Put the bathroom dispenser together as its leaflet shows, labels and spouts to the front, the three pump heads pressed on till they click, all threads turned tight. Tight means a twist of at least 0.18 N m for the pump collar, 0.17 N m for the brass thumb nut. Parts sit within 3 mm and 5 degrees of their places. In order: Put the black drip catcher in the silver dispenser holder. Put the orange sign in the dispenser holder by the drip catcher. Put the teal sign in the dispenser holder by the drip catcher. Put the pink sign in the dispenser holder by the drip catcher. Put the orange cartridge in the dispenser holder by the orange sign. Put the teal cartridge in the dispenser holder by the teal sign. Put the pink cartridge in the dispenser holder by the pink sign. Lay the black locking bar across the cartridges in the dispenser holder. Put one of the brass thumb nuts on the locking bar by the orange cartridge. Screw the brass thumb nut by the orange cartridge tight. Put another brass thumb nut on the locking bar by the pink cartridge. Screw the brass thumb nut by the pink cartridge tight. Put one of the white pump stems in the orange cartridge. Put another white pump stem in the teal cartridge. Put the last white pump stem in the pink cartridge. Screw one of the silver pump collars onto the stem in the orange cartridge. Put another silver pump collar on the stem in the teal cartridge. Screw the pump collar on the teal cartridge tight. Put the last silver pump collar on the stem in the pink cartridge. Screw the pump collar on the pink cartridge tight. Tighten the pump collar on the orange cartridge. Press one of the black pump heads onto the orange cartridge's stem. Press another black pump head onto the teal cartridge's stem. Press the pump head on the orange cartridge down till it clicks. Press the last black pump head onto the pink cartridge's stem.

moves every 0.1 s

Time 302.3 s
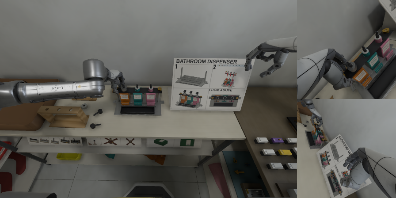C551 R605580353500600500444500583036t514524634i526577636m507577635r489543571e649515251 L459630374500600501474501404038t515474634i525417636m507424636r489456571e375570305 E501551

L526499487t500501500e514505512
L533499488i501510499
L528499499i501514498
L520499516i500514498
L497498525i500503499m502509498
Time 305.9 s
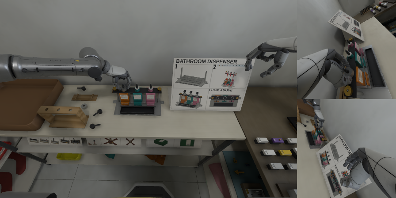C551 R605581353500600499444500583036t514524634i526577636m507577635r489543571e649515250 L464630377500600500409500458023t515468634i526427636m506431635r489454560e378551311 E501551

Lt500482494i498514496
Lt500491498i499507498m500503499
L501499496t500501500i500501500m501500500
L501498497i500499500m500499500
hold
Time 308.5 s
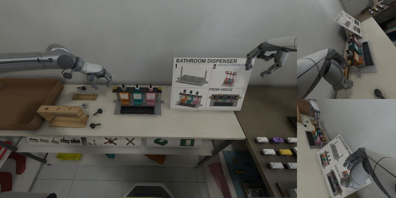C551 R605580353500600500444500583036t514524634i526577636m507577635r489543571e649515251 L435624372500600500410500455046t514480634i526418635m506418635r489456571e364543297 E501551

L455532492
L455531492500498500500
L456532492
L456533492500498501500
L460531493500498501500e495513491
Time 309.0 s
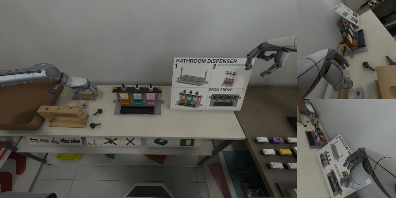C551 R605580353500600500444500583036t514524634i526577636m507577635r489543571e649515251 L411642368500600500412500452046t514480634i526418635m506418635r489456571e358550288 E501551

Re499496504 L466527494e498512495
L475521495500499500500
L484516496
L492510498
L497503499
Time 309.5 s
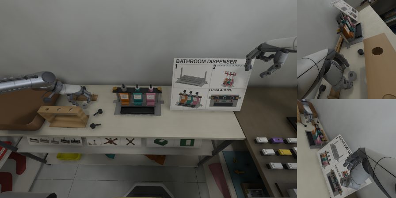C551 R605580353500600500444500583036t514524634i526577636m507577635r489543571e649515251 L401652367501600500413501451046t514480634i526418635m506418635r489456571e357556285 E501551

hold
hold
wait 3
L501499500
hold
hold
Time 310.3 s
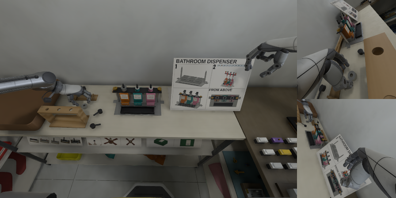C551 R605580353500600500444500583036t514524634i526577636m507577635r489543571e649515251 L401652367500600500413500451046t514480634i526418635m506418635r489456571e357556286 E501551

L500500499
L499505498
L499511498
L499512498
L500510499
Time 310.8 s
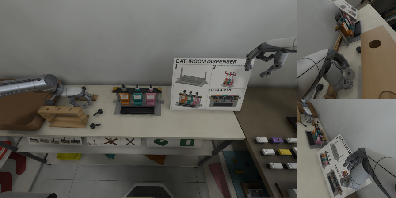C551 R605580353500600500444500583036t514524634i526577636m507577635r489543571e649515251 L401657367500600500413500451046t514480634i526418635m506418635r489456571e358558286 E501551

L501508499
L500506499
L500503499
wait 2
L500499499
Lt500498500i500501500m500502500
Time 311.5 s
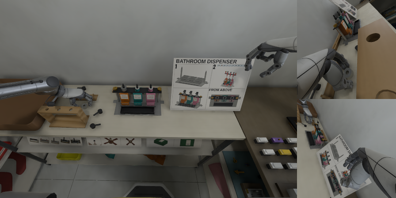C551 R605580353500600500444500583036t514524634i526577636m507577635r489543571e649515251 L401659367500600500413500451046t514480634i526418635m506418635r489456571e358561286 E501551

Lt501495500i500504500m500505500
Lt501495500
Lt501495500i500504500m500505500
Lt501496500i500504500m500505500
Lt501496500i500504500m500505500
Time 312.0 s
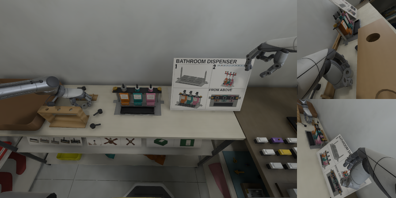C551 R605580353500600500444500583036t514524634i526577636m507577635r489543571e649515251 L401659367500600500413500451032t515473634i526424635m506426635r489456571e358561286 E501551

Lt501496500i500504500m500505500
Lt501496500i500504500m500505500
Lt500501500i500504500m500502500
Lt500497499i500501500m500502499
Lt501490497i499502499m500504498r500500498
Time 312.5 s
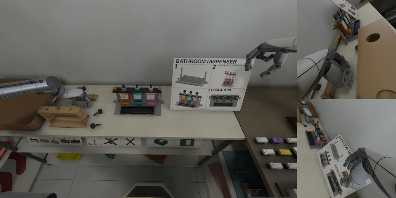C551 R605580353500600500444500583036t514524634i526577636m507577635r489543571e649515251 L401659367500600500413500451028t515473634i526428635m506429636r489456571e358561286 E501551

Lt502483496i499504499m500506498r500500497
Lt501484496i499506498m500507497r500500497
Lt501485496i499507498m500508497r500500497
Lt501486496i499508498r500500497
Lt501486496r500500497
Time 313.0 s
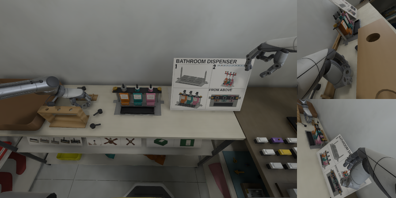C551 R605580353500600500444500583036t514524634i526577636m507577635r489543571e649515251 L401659367500600500413500451025t515469634i526427635m506429635r489456566e358561286 E501551

Lt501486496r500499497
L500498499t501486496r500499497
L501492499t501485496r500499497
L502484499500499500500t501485496r500499497
L506474499500497500500t501486496e498481501
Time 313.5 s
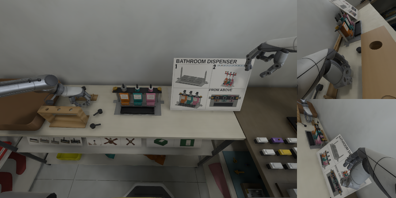C551 R605580353500600500444500583036t514524634i526577636m507577635r489543571e649515251 L402655367500600500413500450025t515470634i526428635m506429635r489455561e358558286 E501551

L511466500500495500500t501486496r500499499
L521459502500490500500t501486496
L530457503500486500500t501486496
L538461503500483500500t501486496
L543467503500481500500t501486496
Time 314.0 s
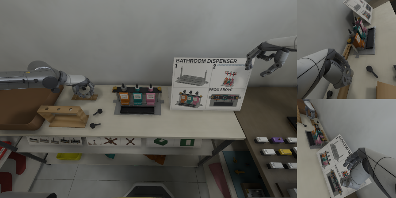C551 R605580353500600500444500583036t514524634i526577636m507577635r489543571e649515251 L416634369499600500427499431025t515470634i526428635m507429635r489454561e357543285 E501551

L547472503500480499500t500486496
L550475504500478499500t500486496
L550476505501476499500t500486496
L550476506501476499500t500486496
L551476505501477500500t500486496
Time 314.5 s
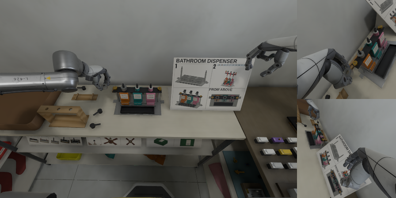C551 R605580353500600500444500583036t514524634i526577636m507577635r489543571e649515251 L443620372500600500461500408025t515470634i526428635m507430635r489454561e362550293 E501551

L551477505501477500500t500486496
L551476505500477500500t500486496
L551477505500477500500t500486496e547506546
L552483505500476501500t500486496e556507547
L553491504500476501500t500486496e561509544
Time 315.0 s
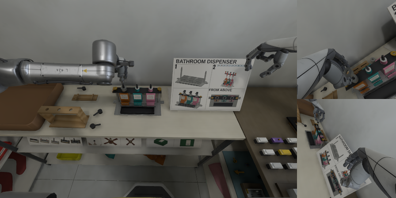C551 R605581353500600500444500583036t514524634i526577636m507577635r489543571e649515251 L470610375501600500504500400025t515470634i526428635m507430635r489454561e383557316 E501551

L545505503500479501500t500486496e558514535
L533517502500484501500t500486496e546517523
L519521501500491500500t500486496
L509517500500496500500t500486496
L502510499t500486496
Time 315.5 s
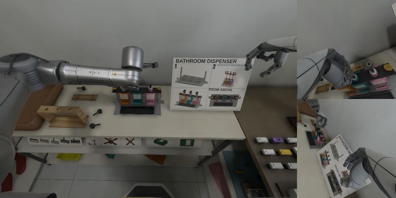C551 R605580353500600500444500583036t514524634i526577636m507577635r489543571e648515251 L483618376500600500525500403025t515470634i526428635m507430635r489454561e402564326 E501551

Lt500486496
L500500498500500500500t500486496
Lt500486496
Lt500486496
L498500499t500486496
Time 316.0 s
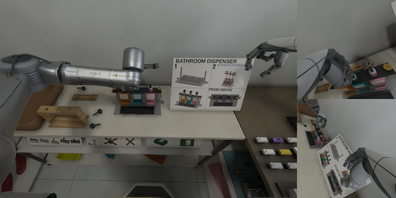C551 R605580353500600500444500583036t514524634i526577636m507577635r489543571e648515251 L483618376500600500525500403025t515470634i526428635m507430635r489454561e403565327 E501551

L498502498t500486496
L499508498t500486496
L499513499500501500500t500486496
L499511499500507500500t500486496
L499507499500514500500t500486496
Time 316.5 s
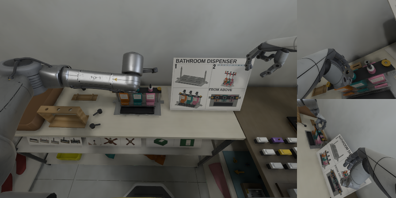C551 R605580353500600500444500583036t514524634i526577636m507577635r489543571e648515251 L483623376499600500521500402025t515470634i526428635m507430635r489454561e402567326 E501551

L498506498500518499500t500486496
L498507498500519499500t500486496e484496493
L498506499500519499500t500486496
L499503500501518499500t500486496
L499501500500517499500t500486496
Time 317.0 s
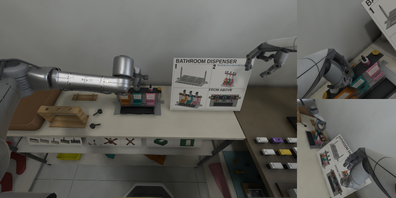C551 R605580353500600500444500583036t514524634i526577636m507577635r489543571e649515251 L483626376500600500487500401025t515470634i526428635m507430635r489454561e395566322 E501551

L498500500500516499500t500486496
L498500500500515499500t500486496
L498500499500516500500t500486496
L499500499500521500500t499486496e491487497
L499500499500526499500t499486496
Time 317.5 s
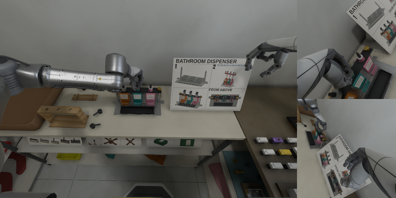C551 R605580353500600500444500583036t514524634i526577636m507577635r489543571e649515251 L483627376499600500455500411025t515470634i526428635m507430635r489454561e390562320 E501551

L498501500500529499500t499486496
L498502500500530499500t499486496
L499502499500530499500t499485497
L499502499499530500500t499485497
L499501499499530500500t499485496
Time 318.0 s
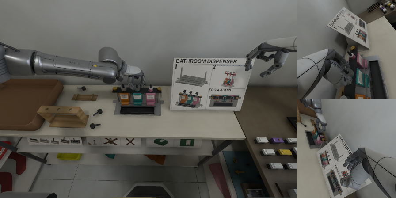C551 R605580353500600500444500583036t514524634i526577636m507577635r489543571e649515251 L483628377499600500415500448025t515470634i526428635m506430635r489454561e389549321 E501551

L499500499500530500500t499486496
L499500499500528500500t499486496
L499500499500525500500t499486496
L499500499499517500500t499486496
L499500498499507500500t499486496
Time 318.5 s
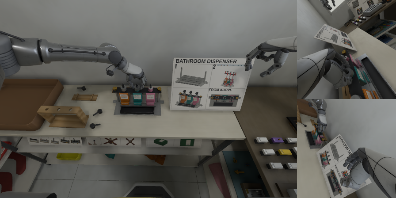C551 R605580353500600500444500583036t514524634i526577636m507577635r489543571e649515251 L483629377500600500400500492025t515470634i526428635m506430635r489454561e395546324 E501551

Lt499486496
Lt499485496
Lt499488497i499505499m500506498
L500498498500499500500t500496499i500502499m500502499
L500497498500498500500t500501500i500499500m500499500
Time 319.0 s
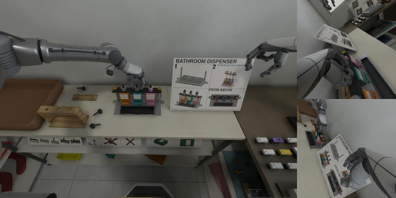C551 R605580353500600500444500583036t514524634i526577636m507577635r489543571e649515250 L483628377500600500400500491026t515471634i526428635m506429635r489454561e395546324 E501551

L500497498500495500500
L500498498500490500500i500499500m500499500e500491500
L499499499501482500500t500500499i500499500m500499500e503478501
L498499499501476500500t500502500i500497500m500497500e500480499
L499500497500472500500t500503500i500497500e489509494
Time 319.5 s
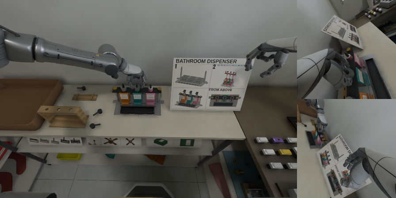C551 R605581353500600500444500583036t514524634i526577636m507577635r489543571e649515251 L483628377499600500406499467030t515473634i526426635m506427635r489454561e395539324 E501551

Re500500504 L500500497500466500500e481540490
L499501498501461500500i500500501m500498500r500500501
L498499500502458499500r500502505
L500499499502459499500r500501506
L501499499501465499500r500501506
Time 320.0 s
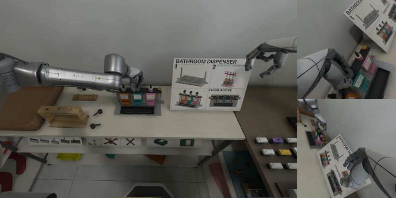C551 R605581353500600500444500583036t514524634i526577636m507577635r489543571e649515251 L484628376500600499455500411035t514475634i526424636m506424635r489455566e390559320 E501551

L498500499501472500500i500499499r500501505e510514504
L485500495501484501500r500501504
L476500490i500499500
L491500489
L512501489i499507499
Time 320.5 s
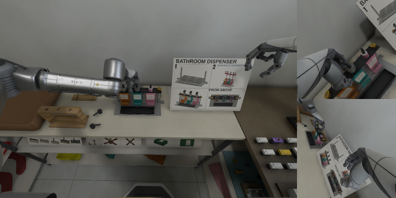C551 R605580353500600500444500583036t514524634i526577636m507577635r489543571e649515251 L479628374500600501473501404040t514475634i526414636m506424635r489456571e388563318 E501551

L526500489i499511499
L529500492i499514498
L520501506i499513498
L504500523i500502500m501510498e513496508
L485499525i500497501m501504499
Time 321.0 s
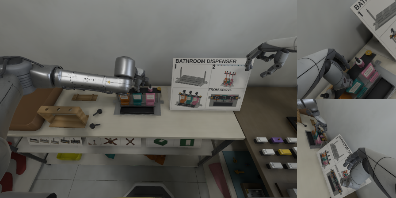C551 R605580353500600500444500583036t514524634i526577636m507577635r489543571e648515251 L487629378500600500473500404036t514478634i525427635m507424635r489456571e396564324 E501551

L472499514i500496501m501500500r500500501
L467499495i500497500m500499500
L476500478t502491499
L498500477t501497500m500499500
L518499485t500499500
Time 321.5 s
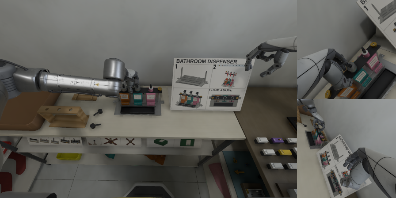C551 R605580353500600500444500583036t514524634i526577636m507577635r489543571e649515251 L478629374500600501474501404038t514475634i525418636m507424635r489456572e388563318 E501551

L530500488t500501500i501507499e522504513
L530500491i501512499e523503513
L519500506i500511499m501507499e518501510
L503500524i500502500m500509498e512498507
L485500525i500498500
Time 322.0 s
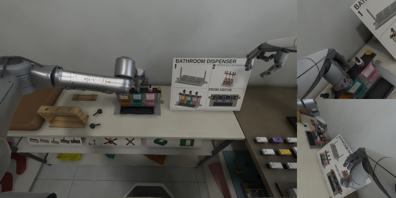C551 R605580353500600500444500583036t514524634i526577636m507577635r489543571e648515251 L487629379500600500473500404037t514478634i526426635m507424635r489456572e396564324 E501551

L474499516m499500500
L477499509t501493500
Lt502490499
Lt501492499m500499500
L501499499t501493499
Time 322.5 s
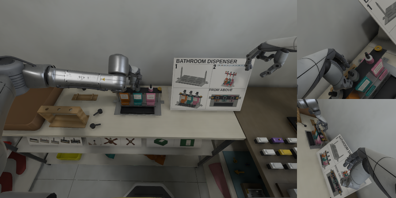C551 R605580353500600500444500583036t514524634i526577636m507577635r489543571e649515251 L481629381500600500473500404039t514478634i526424635m506423635r489456572e393563321 E501551

L499499496
L491499485t501492499
L486499475
L498500477t500499500
L516500485t499503500e512503507
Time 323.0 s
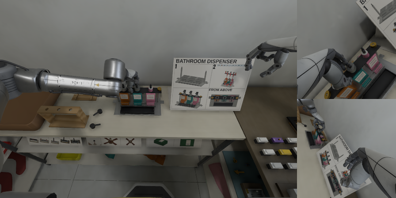C551 R605580353500600500444500583036t514524634i526577636m507577635r489543571e649515251 L479629374500600501474501404036t515471634i526415636m506423635r489456572e388564318 E501551

L528501487t499504500i500508499e520503512
L529500491i500512499
L519500506i499510499m501508499
L504500524i500502500m501510498
L485499525t500501501i500498501
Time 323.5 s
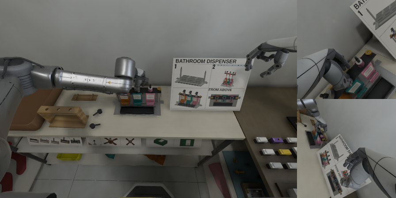C551 R605580353500600500444500583036t514524634i526577636m507577635r489543571e648515251 L487630379500600500473500404036t514477634i526426635m507425635r489456572e396565324 E501551

L472500513m501500500
L467500495t501494500i500498500m500499501e476495487
L476500479t502491500m500498501e478497487
L498500478t501497499e494501496
L519499484
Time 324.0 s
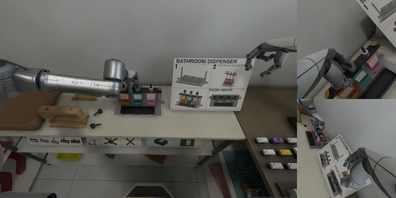C551 R605580353500600500444500583036t514524634i526577636m507577635r489543571e650515251 L479630374500600501474501404039t515474634i525415636m507423636r489456572e389563318 E501551

L530500487t500501500i500507500
L530500491i500512499
L519500507i499511498m501508498
L503499524i500502500m500510498
L485499525i500498500m500503499e497493500
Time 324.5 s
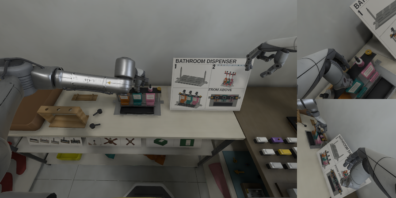C551 R605580353500600500444500583036t514524634i526577636m507577635r489543571e648515251 L487630379500600500473500404036t514477635i525426635m507424635r489456572e396565323 E501551

L473500513e485493493
L468500495m500499500e476495487
L476500479t502491499
L497500477t501497499
L519498484
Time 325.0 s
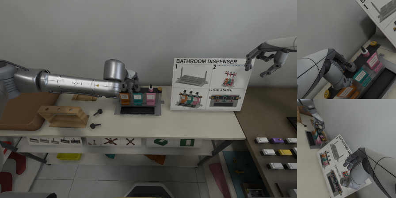C551 R605580353500600500444500583036t514524634i526577636m507577635r489543571e649515251 L478630374500600501473501404037t515474634i525418636m507424635r489456572e388564318 E501551

L530499488t500501500
L530500491i501512499
L522499505i500512499
L507499522i500504500m501510498e513496508
L486498525i500499500e499492501
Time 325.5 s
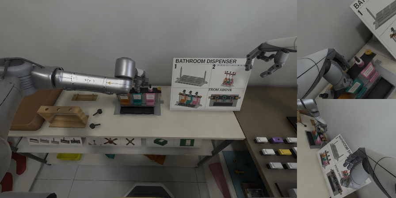C551 R605580353500600500444500583036t514524634i526577636m507577635r489543571e648515251 L487630379500600500473500404035t514476634i526426635m507424635r489456572e396565324 E501551

L475500514m500501500e487494494
L479499501i500498500m500499500
L496499489t502490499
L504499488
L504499493500500500500t500498500
